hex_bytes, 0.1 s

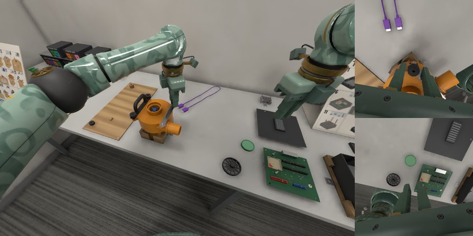R 302 273 262, 2 100 0, 99 -2 17, 14. L -14 344 404, 0 100 0, 32 0 -95, 33. Base. Head 0 48. Camera 1292, 0 74 67, 100 0 0

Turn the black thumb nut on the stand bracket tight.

800800800800800800DF97FC7F47F97FF7FD570A81800800800800800
